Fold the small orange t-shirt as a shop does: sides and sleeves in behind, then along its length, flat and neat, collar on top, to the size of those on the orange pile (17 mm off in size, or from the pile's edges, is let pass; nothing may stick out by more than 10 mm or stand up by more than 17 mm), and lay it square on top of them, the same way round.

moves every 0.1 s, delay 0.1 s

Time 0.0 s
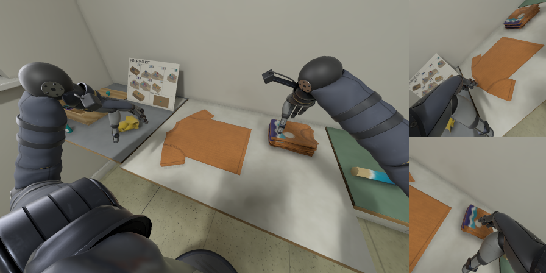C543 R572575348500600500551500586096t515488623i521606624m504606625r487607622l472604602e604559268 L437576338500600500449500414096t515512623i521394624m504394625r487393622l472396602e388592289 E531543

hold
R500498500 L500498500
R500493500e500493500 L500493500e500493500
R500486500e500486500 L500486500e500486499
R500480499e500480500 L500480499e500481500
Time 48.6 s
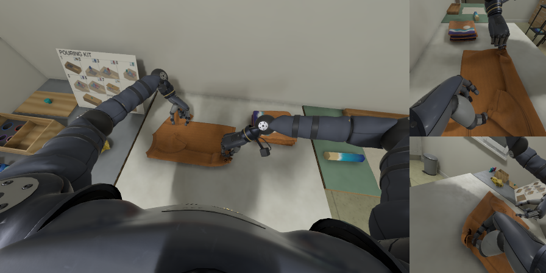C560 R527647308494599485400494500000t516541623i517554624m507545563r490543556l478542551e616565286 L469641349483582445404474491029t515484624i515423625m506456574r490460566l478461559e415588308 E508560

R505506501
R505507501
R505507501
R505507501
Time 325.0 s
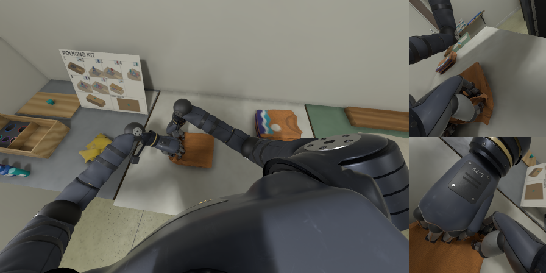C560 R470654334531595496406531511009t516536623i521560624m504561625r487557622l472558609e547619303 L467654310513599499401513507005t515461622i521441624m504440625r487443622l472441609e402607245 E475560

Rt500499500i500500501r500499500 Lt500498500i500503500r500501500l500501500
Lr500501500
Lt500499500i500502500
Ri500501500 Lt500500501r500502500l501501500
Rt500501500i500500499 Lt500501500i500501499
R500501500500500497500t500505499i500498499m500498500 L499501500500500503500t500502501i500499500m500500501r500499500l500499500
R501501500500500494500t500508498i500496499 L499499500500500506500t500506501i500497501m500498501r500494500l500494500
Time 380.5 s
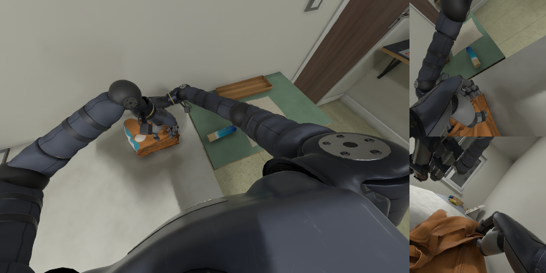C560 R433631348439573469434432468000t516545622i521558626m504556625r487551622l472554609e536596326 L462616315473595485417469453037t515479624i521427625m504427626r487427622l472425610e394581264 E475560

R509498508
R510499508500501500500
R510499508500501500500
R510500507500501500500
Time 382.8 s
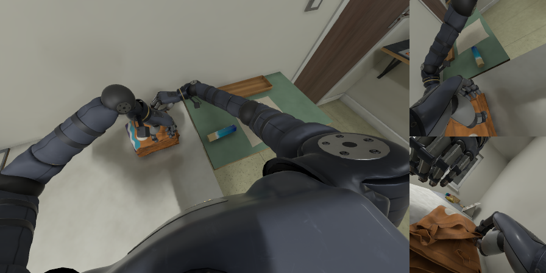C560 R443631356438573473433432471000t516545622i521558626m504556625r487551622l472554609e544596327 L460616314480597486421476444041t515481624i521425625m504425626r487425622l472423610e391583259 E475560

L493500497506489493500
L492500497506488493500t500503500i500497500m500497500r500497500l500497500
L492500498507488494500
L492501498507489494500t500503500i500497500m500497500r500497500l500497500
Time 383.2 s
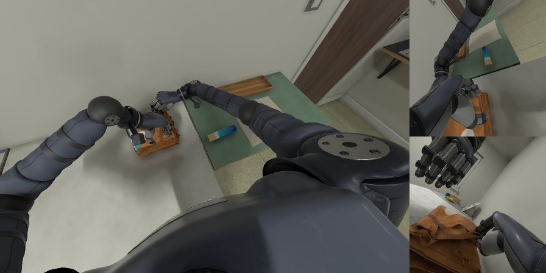C560 R443631356438573473433432471000t516545622i521558626m504556625r487551622l472554609e544596327 L458616313492599492430489429046t515484624i521423625m504423626r487422622l472420610e386586250 E475560

L492502497508489493500
L491502497508488493500t500503500i500497500m500497500r500497500l500498500
L491502497509488494500
L491502497509488495500t500503500i500497500m500497500r500497500l500497500
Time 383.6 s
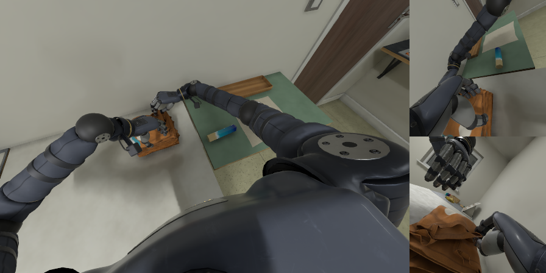C560 R443631356438573473433432471000t516545622i521558626m504556625r487551622l472554609e544596327 L454616312504600505446506416052t515487624i521419625m504419626r487419622l472417610e382591235 E475560

L491502497509488495500
L491502497510488495500t500503500i500497500m500497500r500497500l501497500
L491502497511488495500
L491502497511488496500t500503500i500497500m500497500r500497500l500498500e502508471
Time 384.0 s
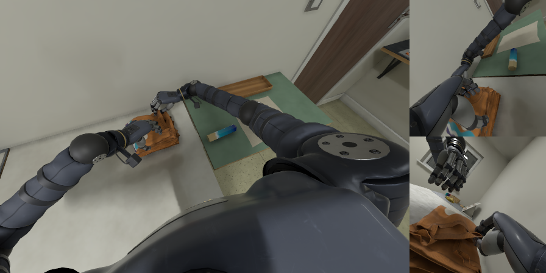C560 R443631356438573473433432471000t516545622i521558626m504556625r487551622l472554609e544596327 L450617312508598519461521410057t515489624i521417625m504417626r487416622l472414610e381594225 E475560

L491502496511488497500e504509472
L491503496512488497500t501503500i500497500m500498500r500497500l500498499
L491503496512488497500
L491503496512488498500t500503500i500497500m500497500r501497500l500497499
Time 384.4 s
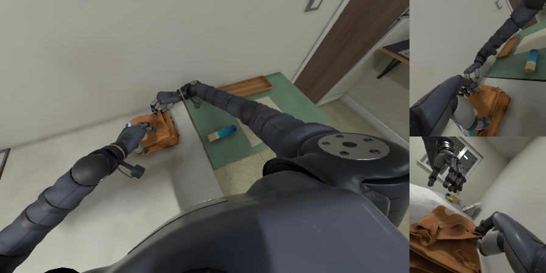C560 R443631356438573473433432471000t516545622i521558626m504556625r487551622l472554609e544596327 L446618311509592537479539410063t515492624i521414625m504414626r487413622l472412609e383598212 E475560

L491504496513488499500t500502500
L491505496514488499500t500503500i500497500m500497500r500497500l499495498
L491505496514487500500
L491505496514487501500t500503500i500498500m500497500r500498500l500497499
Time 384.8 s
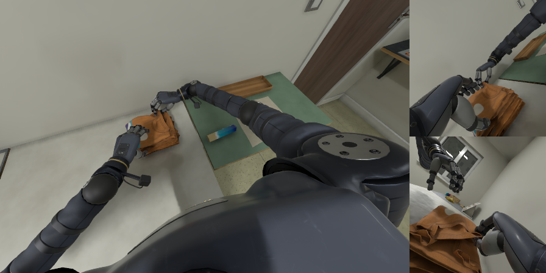C560 R443631356438573473433432471000t516545622i521558626m504556625r487551622l472554609e544596327 L442619310503583556497556417069t515495625i521411626m504411626r488410622l472409609e392607198 E475560

L492506496514488501500
L492507496515488502500t500503500i500497500m500497500r500497500l500495498e548521470
L492507496515487503500r500498500l500497499
L493507496515487503500t500503500i499497500m500498500r500497500l500497499
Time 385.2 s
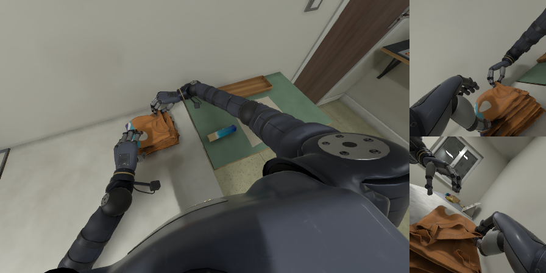C560 R443631356438573473433432471000t516545622i521558626m504556625r487551622l472554609e544596327 L438621308490569572510573432074t515498625i522409626m504408626r488408622l472407608e410616185 E475560

L493508496514488504500e564513482
L494509496512489505500t500502500i500498500m500498500r500498500l500498499e540506492
L495507497511490504500
L496505498510492504500t500501500m500498500r500499500l500499499
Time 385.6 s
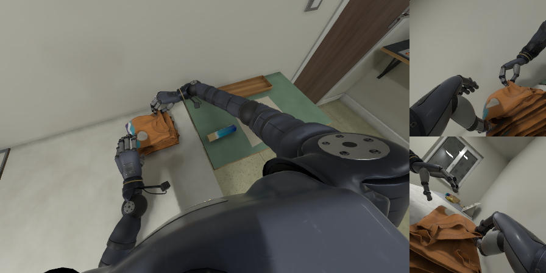C560 R443631356437573473433432471000t516545622i521558626m504556625r487551622l472554609e543596327 L433624307473552581517585451080t515501625i521405626m504406626r488405622l472405607e434622177 E475560

L497504499508494504500t500501500r500499500
L499503499507495503500
L500502499505497502500
L499501499502498501500
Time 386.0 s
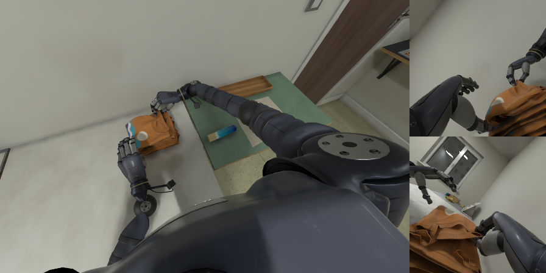C560 R443631356438573473433432471000t516545622i521558626m504556625r487551622l472554609e544596327 L432626306461539584516592465083t515502624i521405626m504404626r488404622l473407608e434623179 E475560

hold
hold
hold
L501500501
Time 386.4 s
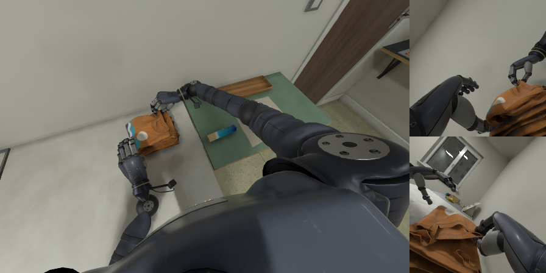C560 R443631356438573473433432471000t516545622i521558626m504556625r487551622l472554609e544596327 L432626306460538584516593466083t515502624i521405626m504404626r488404622l473407608e434623179 E475560

L500500503
L500500505
L500501506
L500501507
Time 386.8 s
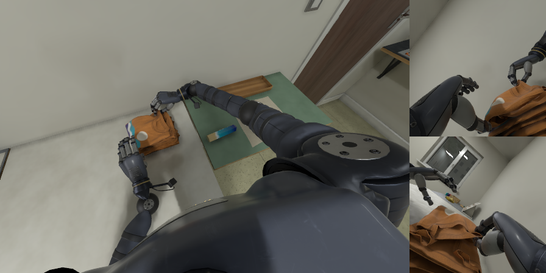C560 R443631356438573473433432471000t516545622i521558626m504556625r487551622l472554609e544596327 L432626307460538584516593466083t515502624i521405626m504404626r488404622l473407608e435623181 E475560

L499500508
L498500509
L498501509
L497501508
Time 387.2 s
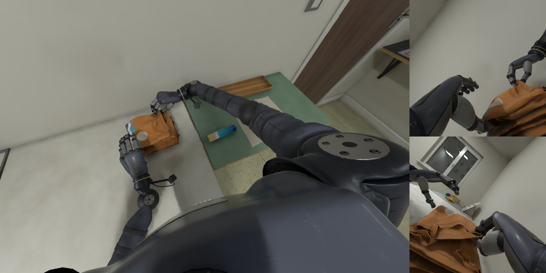C560 R443631356438573473433432471000t516545622i521558626m504556625r487551622l472554609e544596327 L431626311460538584516593466083t515502624i521405626m504404626r488404622l473407608e435625184 E475560

L496500508
L496500508
L496501508
L496501509
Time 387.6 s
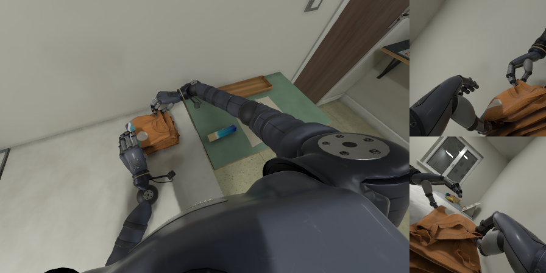C560 R443631356438573473433432471000t516545622i521558626m504556625r487551622l472554609e544596327 L429627315460538584516593466083t515502624i521405626m504404626r488404622l473407608e435626188 E475560

L496500508e502503507
L497500506e502502505
L498500503e501501503
L499500501
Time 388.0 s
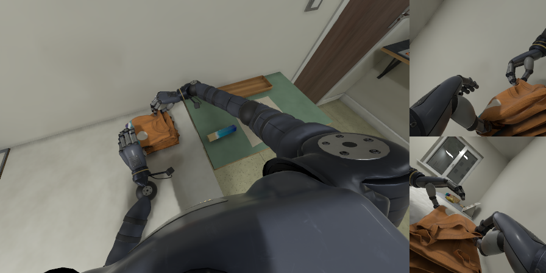C560 R443631356438573473433432471000t516545622i521558626m504556625r487551622l472554609e544596327 L428627318460538584516593466083t515502624i521405626m504404626r488404622l473407608e435627190 E475560

hold
hold
L501500500501500500500t500501500i500498500m500499500r500498500l499495498
L501499500502500501500t500504500i500495500m500496500r500495500l499493497
L500498500503500502500
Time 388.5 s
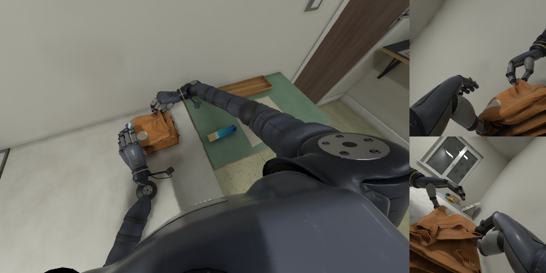C560 R443631356438573473433432471000t516545622i521558626m504556625r487551622l472554609e544596327 L428627318460537584516593467084t515503624i521403626m504404626r487403622l473405607e435627191 E475560

L499497500504500502500t500504500i500497500m500496500r500496500l500496498
L499497500505500502500t500504500i500497500m500496500r500497500l500497498
L499498500505500502500t500504499i500496499m500495499r500496500l500497498
L498498500504500502500l500497498
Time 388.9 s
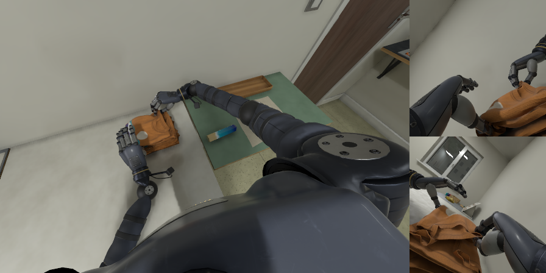C560 R443631356438573473433432471000t516545622i521558626m504556625r487551622l472554609e544596327 L428625318459530586513595473095t515508624i521398625m504398626r487398622l473400605e432627192 E475560

L498498500503500502500t500503499i500497499m500497500r500497500l499495498
L498499501502500501500
L496499501
L495499500501500500500m500499500r500499500
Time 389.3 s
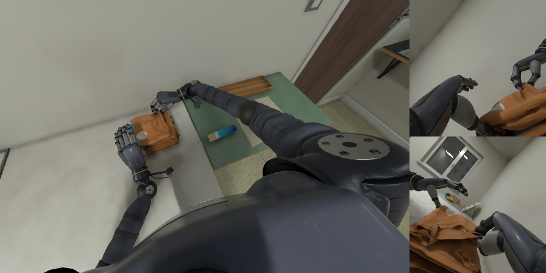C560 R443631356438573473433432471000t516545622i521558626m504556625r487551622l472554609e544596327 L426625318458526587511597477096t515512623i521394624m504394625r487394622l472396602e429626193 E475560

L494499500
L494500499501500501500
L494500498
L494500497
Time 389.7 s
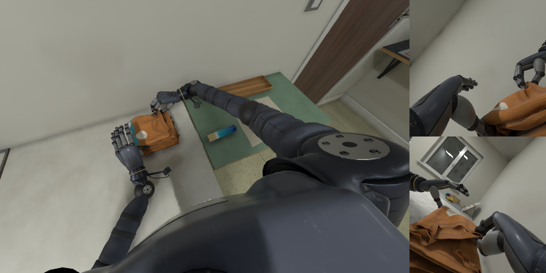C560 R443631356438573473433432471000t516545622i521558626m504556625r487551622l472554609e544596327 L424624318458524588510597478096t515512623i521394624m504394625r487393622l472396602e428626193 E475560

L494500497
L495500497
L495500497
L494500497
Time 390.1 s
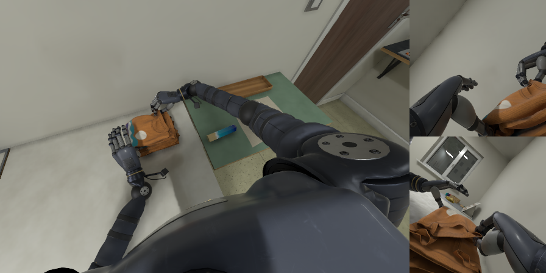C560 R443631356438573473433432471000t516545622i521558626m504556625r487551622l472554609e544596327 L422624317458524588510597478096t515512623i521394624m504394625r487393622l472396602e426625192 E475560

L494500498
L495500498
L495500498
L496500498
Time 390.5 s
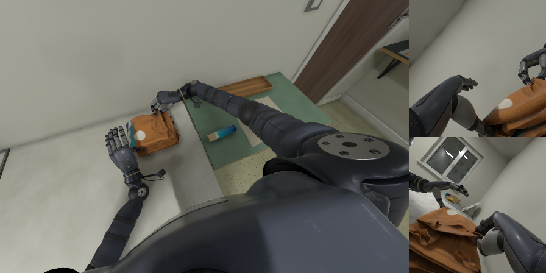C560 R443631356438573473433432471000t516545622i521558626m504556625r487551622l472554609e544596327 L419624316458524588510597478096t515512623i521394624m504394625r487393622l472396602e424624191 E475560

hold
hold
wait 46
R501500500
R502500501
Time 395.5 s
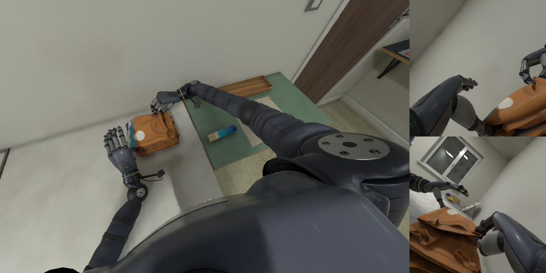C560 R443631356438573473433432471000t516545622i521558626m504556625r487551622l472554609e544596327 L419624315458524588510597478096t515512623i521394624m504394625r487393622l472396602e423624191 E475560

R504500502
R505500503
R506500503500500501500
R507500502
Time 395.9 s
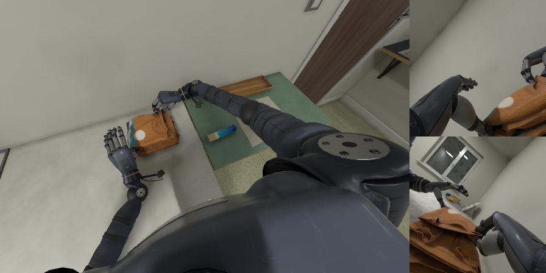C560 R445631357437573473433432471000t516545622i521558626m504556625r487551622l472554609e545596327 L419624315458524588510597478096t515512623i521394624m504394625r487393622l472396602e423624191 E475560

R507500502
R507500503499500501500
R507500503
R506500503
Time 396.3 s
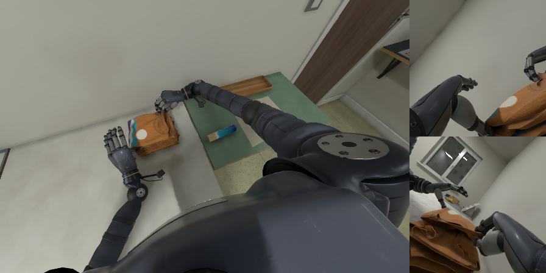C560 R448631358436572472434431472000t516545622i521558626m504556625r487551622l472554609e546596327 L419624315458524588510597478096t515512623i521394624m504394625r487393622l472396602e423624191 E475560

R506501503500500501500
R506502503
R506503503499500501500
R506503503499500501500
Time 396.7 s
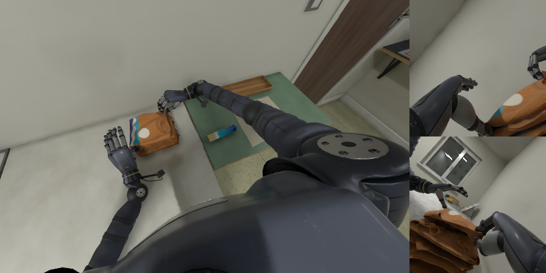C560 R450631359435571472435430472000t516545621i521558626m504556625r487551622l472554609e547596327 L419624315458524588510597478096t515512623i521394624m504394625r487393622l472396602e423624191 E475560

R506504502
R505504502500500501500
R503503502
R502501501
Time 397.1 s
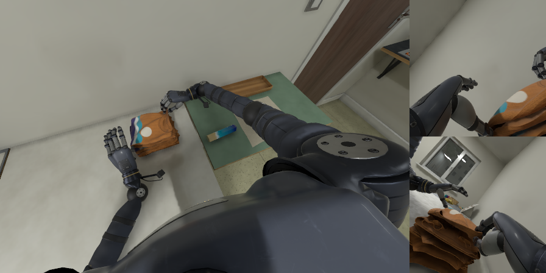C560 R453633360434570472436429472000t516545621i521558626m504556625r487551622l472554609e547596327 L419624315458524588510597478096t515512623i521394624m504394625r487393622l472396602e423624191 E475560

hold
hold
R500500500
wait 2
R500500500500500501500
hold
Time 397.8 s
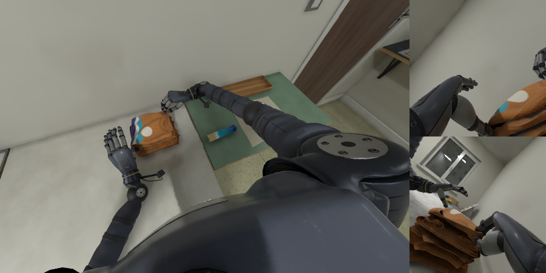C560 R453633361434570472436428472000t516545621i521558626m504556625r487551622l472554609e547597327 L419625315458524587510597478096t515512623i521394624m504394625r487393622l472396602e423624191 E475560

hold
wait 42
L500501499i500501500m500501500r500501500
L500501498499500499500t500497501i500503501m500503500r500503500l500502501
L501501498498500499500
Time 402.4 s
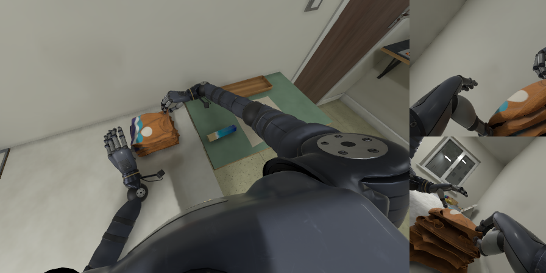C560 R453633361434569472436428472000t516545621i521558626m504556625r487551622l472554609e547597327 L419625315458524587510597478096t515512623i521395624m504394625r487394622l472396602e423624190 E475560

L502502498497500499500t500495501i500504501m500504500r500503500l500502501
L502503497497500498500t500494502i500504501m501500500r500507500l501505503
L502503497497500498500t500489502i499506501m500501500
L502503498496500498500t500498500i500501500r500505500l500502501
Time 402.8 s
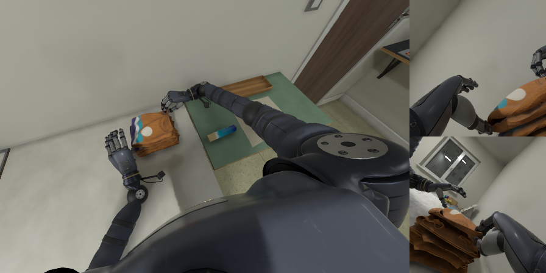C560 R453633361434569472436428472000t516545621i521558626m504556625r487551622l472554609e547597327 L419626314459529586513596474092t515506625i521400626m504397625r487400622l472400604e424624189 E475560

L502503498495500498500t500492501i500503501m500503500r500502500l500502501
L501504498496500498500t500502499i500501499m500503500r500502500l500502501e508500494
L502504498496500498500t500499499i500503499m500505500r500504500l500503502
L502503499495500498500t500500499m500505500r500504500
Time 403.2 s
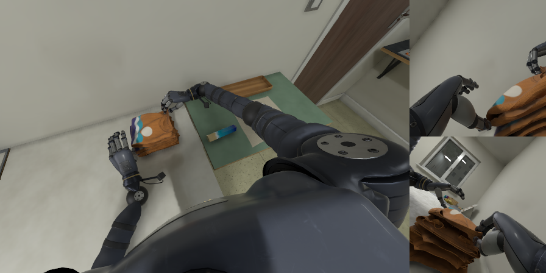C560 R453633361434569472436428472000t516545621i521558626m504556625r487551622l472554609e547597327 L420628313460536584516593468083t515500625i521404626m504400625r487404622l473404606e427624186 E475560

L502503499495500498500t500498500i500504500m500508500r500504500l500503501
L502504499495500498500t500496500i500506500m500505500r500504500l500503501
L502505499495500497500t500496500i500506500m500505500r500504500l500505502
L502505500494500497500i500505500m500505500r500504500
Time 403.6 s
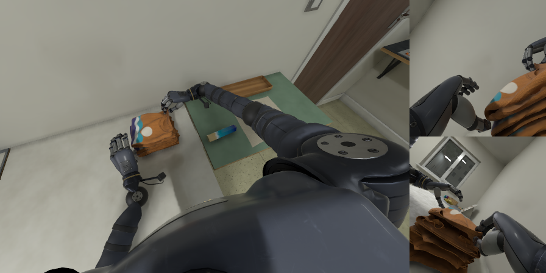C560 R453634361434569472436428472000t516545621i521558626m504556625r487551622l472554609e547597327 L421630313462545581520589460073t515497625i521410625m504408625r488410622l472409608e432624184 E475560

L503505500494500498500t500497500i500506500m500505500r500505500l500506501
L503505500494500497500t500496500i500506500m500505500r500505500
L503505500494500497500t500497500i500505500m500505500r500505500l500503500
L502504500496500498500t500497500i500503500m500505500r500504500l500502500
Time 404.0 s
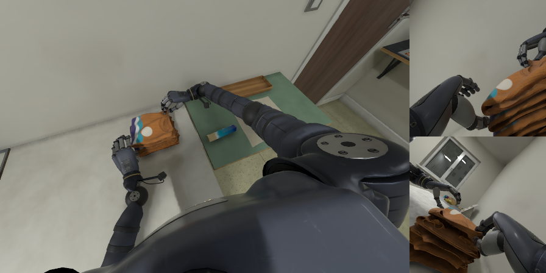C560 R453634361434569472436428472000t516545621i521558626m504556625r487551622l472554609e547597327 L422633313463553577523585452062t515491625i521416625m504413625r488415622l473415609e436625184 E475560

L501503500498500499500t500497500i500502500m500505500l500501500
L501502500t501495500i500504500m500502500
Lt501485498i500509499m500504499
L500500500t500501500i500500501m500501500
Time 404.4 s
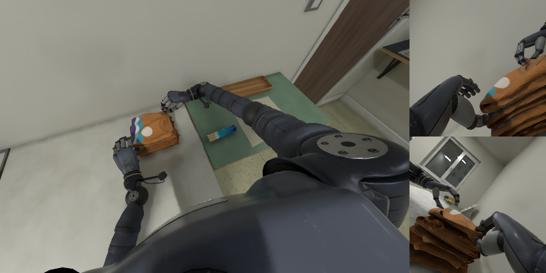C560 R453634361434569472436428472000t516545621i521558626m504556625r487551622l472554609e547597327 L423634312464556575524583450052t515486625i521420625m504418625r488418622l473416609e438625184 E475560

Li500497500
hold
Lm500499500
L500500500499500500500t500499500i500501500m500501500r500502500l500501500
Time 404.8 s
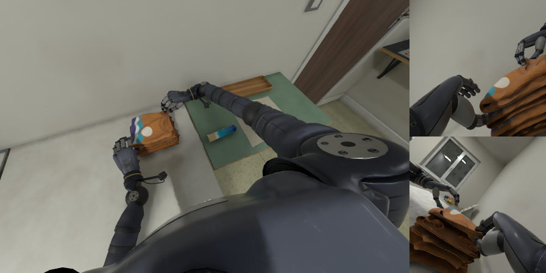C560 R453634361434569472436428472000t516545621i521558626m504556625r487551622l472554609e547597327 L423634312464555575524583450052t515486625i521419625m504419625r488418622l473416609e438625184 E475560

L499501502t500499500l500502500
L497502504499500499500t500498500i500502500m500502500r500502500l500501500
L496503505498500499500t500496500i500502500m500501500r500502500l500502500
L497503504498500499500t500491499i500505500m500502500r500504500l500504500
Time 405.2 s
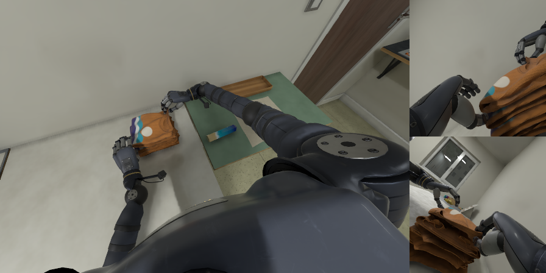C560 R453634361434569472436428472000t516545621i521558626m504556625r487551622l472554609e547597327 L422634314465557574525582449049t515484624i521420625m504420625r488420622l473418609e438626185 E475560

L497503504t501487498i500508499m500504499
L497502505499500500500t501486497i500508499m500505499r500505500l500505500
L498502505t501488498i500507499m500506499
L498503504t499505502i500501501m500504501r500505500l500504500
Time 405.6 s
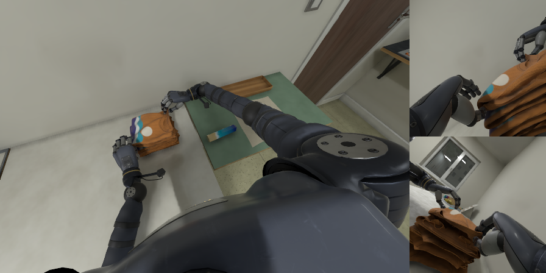C560 R453634361434569472436428472000t516545621i521558626m504556625r487551622l472554609e547597327 L421636316465559573525581447029t516470622i521429624m504425624r488424622l472423609e438626187 E475560

L499503504i500500501m500503501l500504500
L499502505t499504502m500499501r500506500l500506500
L499502504t501492498i500505499m500501499r500505500l500505500
L499504504t501487497i500507499m500503499r500504500l500504500
